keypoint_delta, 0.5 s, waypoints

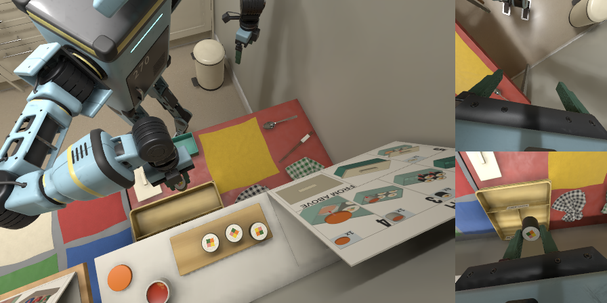R -111 625 123, 11 97 -23, 89 0 45, 35. L 99 732 701, 0 100 -1, 45 1 89, 110. Base. Camera 964, 4 94 33, 100 -4 0

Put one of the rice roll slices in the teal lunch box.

R498653619498501505493500494 L500500500 B500500500
